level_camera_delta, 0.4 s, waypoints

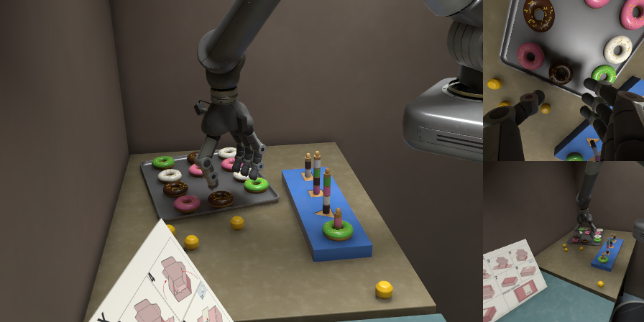R -47 537 1146, 1 100 0, 76 -1 64, 70, tips 0 -48 175, 30 45 178, 0 45 178, -30 46 178. Camera 629, -1 40 91, 100 3 0

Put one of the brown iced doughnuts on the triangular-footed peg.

R477526518500500501501t500500500i500500500m500500500r500500500
